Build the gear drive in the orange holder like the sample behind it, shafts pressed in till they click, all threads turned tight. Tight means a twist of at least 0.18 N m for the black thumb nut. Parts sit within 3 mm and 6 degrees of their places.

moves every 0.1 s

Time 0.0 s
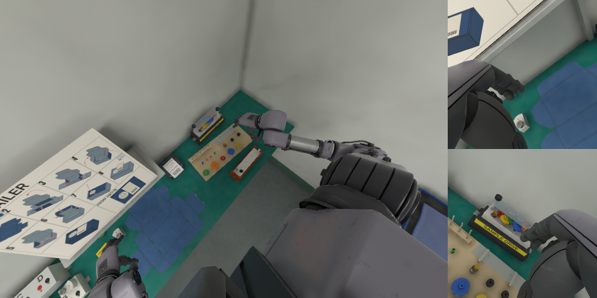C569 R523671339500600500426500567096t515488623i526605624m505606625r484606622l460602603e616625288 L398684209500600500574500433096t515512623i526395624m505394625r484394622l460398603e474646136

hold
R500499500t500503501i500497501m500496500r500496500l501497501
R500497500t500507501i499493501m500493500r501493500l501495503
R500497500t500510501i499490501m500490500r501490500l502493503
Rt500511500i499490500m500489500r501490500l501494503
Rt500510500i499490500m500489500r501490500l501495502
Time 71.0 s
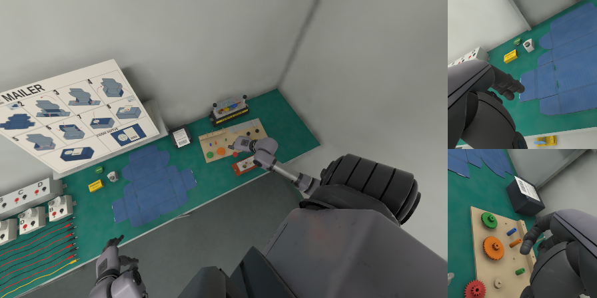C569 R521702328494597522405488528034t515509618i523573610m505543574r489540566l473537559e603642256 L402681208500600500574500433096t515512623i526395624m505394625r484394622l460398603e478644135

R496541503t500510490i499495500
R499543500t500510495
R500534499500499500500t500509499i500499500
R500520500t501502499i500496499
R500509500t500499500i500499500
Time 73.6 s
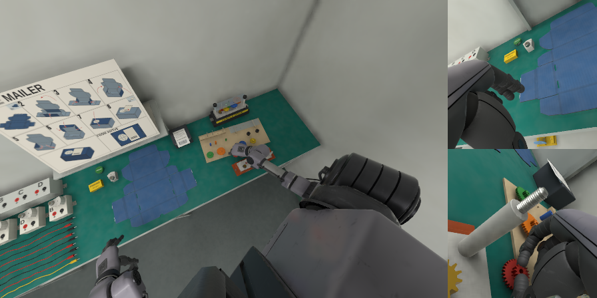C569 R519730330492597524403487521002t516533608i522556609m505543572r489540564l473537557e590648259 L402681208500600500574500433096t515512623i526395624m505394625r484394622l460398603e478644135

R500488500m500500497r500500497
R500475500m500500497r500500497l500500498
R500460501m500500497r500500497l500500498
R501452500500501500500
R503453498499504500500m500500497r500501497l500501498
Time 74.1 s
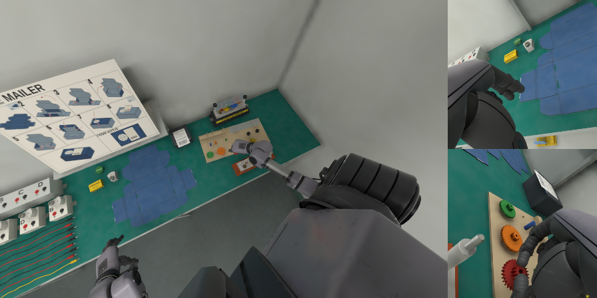C569 R519718330492597524403487521001t516533608i522556610m505543567r489540560l473537554e597645258 L402681208500600500574500433096t515512623i526395624m505394625r484394622l460398603e478644135

R504464495497508500500
R504479495496513501500m500500497r500501498l500501498
R504490496495517501500
R504495496495518501500m500501498r500501499l500501499
R505496495495518501500
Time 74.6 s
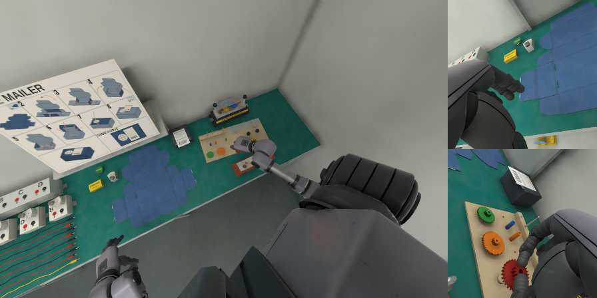C569 R522704328496598519411488544002t516533608i522556610m505544563r488542557l473539552e600643252 L402681208500600500574500433096t515512623i526395624m505394625r484394622l460398603e478644135

R506497494495519501500
R506498494494519500500
R506499495494518500500
R506499495495518500500
R506499495495519501500
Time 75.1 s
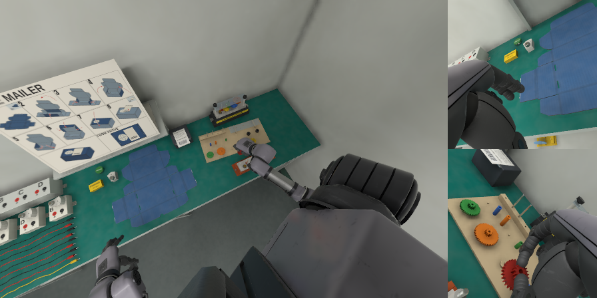C569 R525703325500600510430493571002t516533608i522556610m505544563r488542556l472539551e597644244 L402681208500600500574500433096t515512623i526395624m505394625r484394622l460398603e478644135

R506499494495519501500
R506499495494519500500
R509500491495516500500
R516500485496512500500
R521501480498508500500
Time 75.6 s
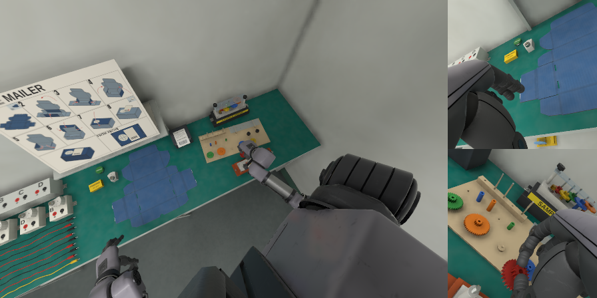C569 R529703321500600501453499588002t516533608i522556610m505544563r488542556l472539551e595644238 L402681208500600500574500433096t515512623i526395624m505394625r484394622l460398603e478644135

R520502481
R513502486
R507501493
hold
hold
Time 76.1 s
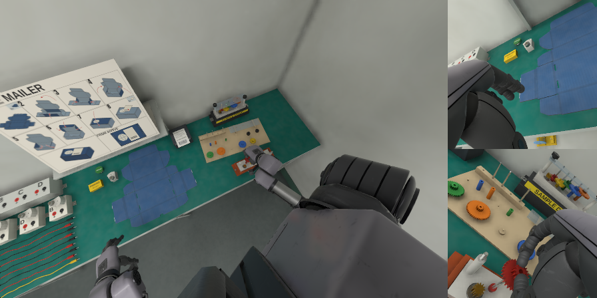C569 R536703314500600500457500590002t516533608i522556610m505544563r488542556l472539551e599640232 L402681208500600500574500433096t515512623i526395624m505394625r484394622l460398603e478644135

R500500500
hold
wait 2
R500501501498500500500
R500504502496500500500
R500505504495500499500
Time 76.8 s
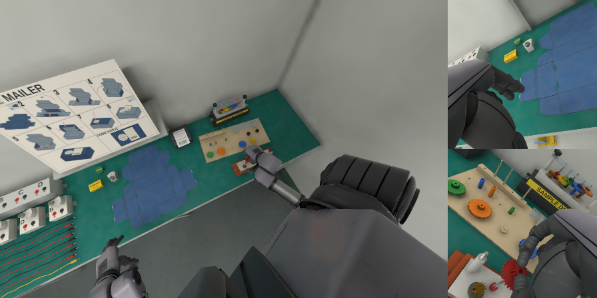C569 R536704315500600497457503590002t516533608i522556610m505544563r488542556l472539551e600640234 L402681208500600500574500433096t515512623i526395624m505394625r484394622l460398603e478644135

R500506502
R500505501
R500506499
R500506500
R500506500
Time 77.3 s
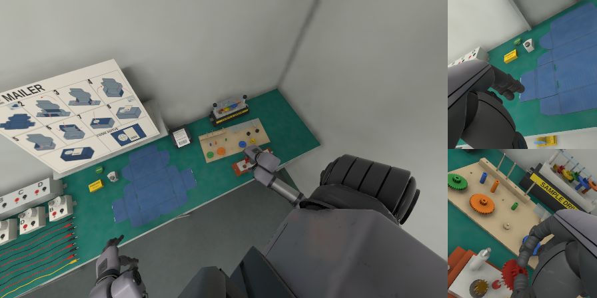C569 R536707315501600495457505590002t516533609i522555610m505544563r488542556l472539551e599641236 L402681208500600500574500433096t515512623i526395624m505394625r484394622l460398603e478644135

R500506501
R500505501
hold
R500501500
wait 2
R500508500
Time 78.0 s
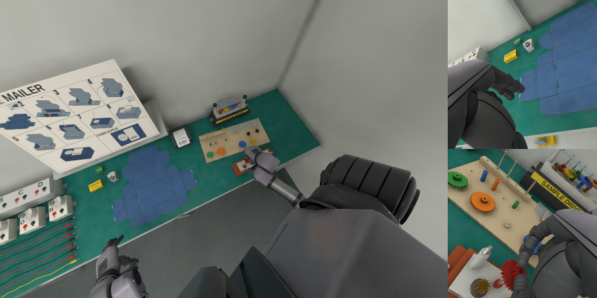C569 R536709315501600495457505590002t516533609i522555610m505544563r488542556l472539551e599641236 L402681208500600500574500433096t515512623i526395624m505394625r484394622l460398603e478644135

R500515500
R499523500499500500500
R500526500t501505498i500495497r500501500l500501499
R500522500t500502499i500498499r500501500l500501500
R500514500t500499500i500500499r500499500l500499500
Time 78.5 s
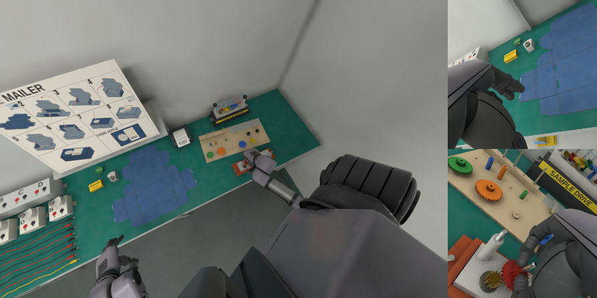C569 R536719315501600494457506590003t515532609i522555609m505544563r488543556l472540551e596643237 L402681208500600500574500433096t515512623i526395624m505394625r484394622l460398603e478644135

R500507501i500501500r500499500l500499501
Rt500499500i500501500
Ri500502500
Rt500497500i500504500
Rt501493499i501509500m500499503r500499503l500499502
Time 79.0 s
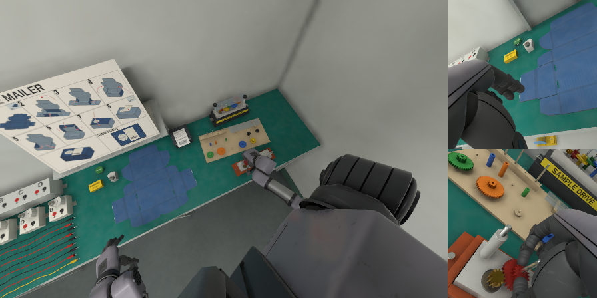C569 R536720315501600494457506590006t515530609i522557609m505544563r488542556l472539552e595643237 L402681208500600500574500433096t515512623i526395624m505394625r484394622l460398603e478644135

Rt501492500i501509500m500500506r500499505l500499504
Rt500496500m500500507r500498506l500499505
R500496499t500501500m500500506r500499506l500499505
R500490499t500503500m500500505r500500505
R500478500m500500504r500500503l500500502
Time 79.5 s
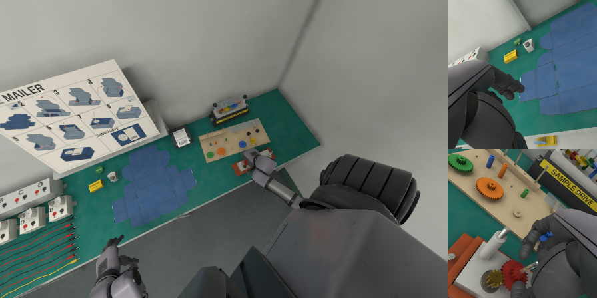C569 R536719315501600494457506590015t516525609i523566609m505544572r489540564l473537558e596643237 L402681208500600500574500433096t515512623i526395624m505394625r484394622l460398603e478644135

R500465501l500500501
R502458505
R505459513
R508465525
R512476535
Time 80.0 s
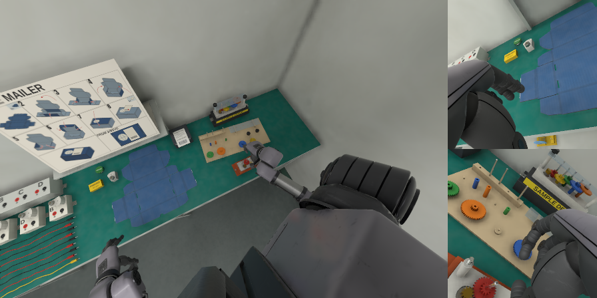C569 R538700320501600494457506590014t516526609i523566609m505544574r489540566l473537559e605640244 L402681208500600500574500433096t515512623i526395624m505394625r484394622l460398603e478644135

R512487535
R510493528
R505496516
R502499506
hold
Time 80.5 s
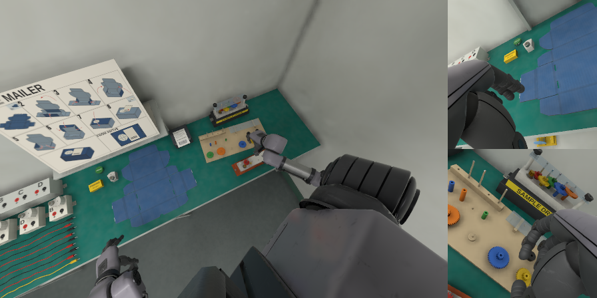C569 R542696332501600494457506590014t516526609i523566609m505544574r489540566l473537559e614634261 L402681208500600500574500433096t515512623i526395624m505394625r484394622l460398603e478644135

hold
hold
Rt500500501i500502503m500500501
Rt499495508i501509511m500500512
Rt499481515i502524516m500510532
Rt499470514i503531512m500539547
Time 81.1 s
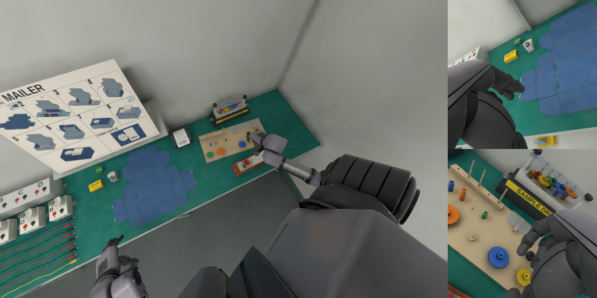C569 R542696331501600494457506590026t515520617i523578621m505544588r489540566l473537559e614634260 L402681208500600500574500433096t515512623i526395624m505394625r484394622l460398603e478644135

Rt500469506i502527503m500559537
Rt501480500i501512499m500544518
Rt501491498i501506498m500525501
Rm500511499
hold
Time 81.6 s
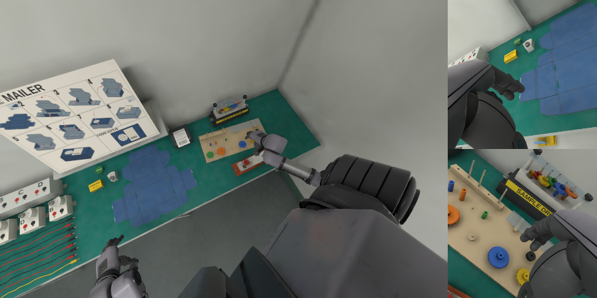C569 R542696331501600494457506590096t515489623i526605624m505604625r489540566l473537559e614634260 L402681208500600500574500433096t515512623i526395624m505394625r484394622l460398603e478644135

R500501501t500505501i499495501m500496500
R502505506501501500500t500509501i499491501m500490500
R505512514502503501500t500511501i499488501m500487500
R509522524503506501500t500511500i499489500m500489500
R512530533504507500500t499511500i499490500m500489500
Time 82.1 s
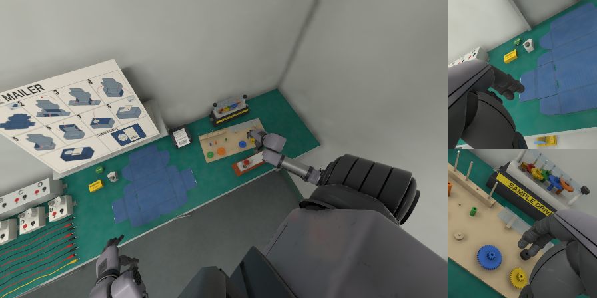C569 R544701337500600496461504592077t516500624i525593625m505592625r489540566l473537559e613635263 L402681208500600500574500433096t515512623i526395624m505394625r484394622l460398603e478644135

R512535536503506500500t499511500i499490500m500489500
R512535535503504500500t500506500i499494500m500495500
R510529527t500505500i500495500m500495500
R506521518t500504500i500495500m500497500
R503511509t500504500m500497500
